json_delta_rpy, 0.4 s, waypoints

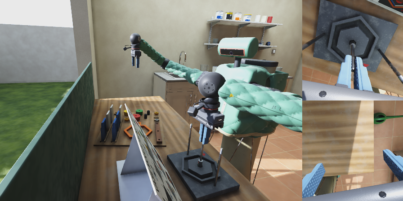R 569 -557 1175, 0 0 -100, 0 -100 0, 110. L 594 370 1013, -1 0 -100, 0 -100 0, 7. Camera 991 786 1344, -37 -87 -32, -92 38 3

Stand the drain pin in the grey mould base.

{"right": {"position": {"x": -0.3, "y": 0.2, "z": 0.2}, "rotation": {"roll": 0.0, "pitch": -0.1, "yaw": 0.0}}, "left": {"position": {"x": -0.9, "y": -0.3, "z": -10.6}, "grip": 0.00}}
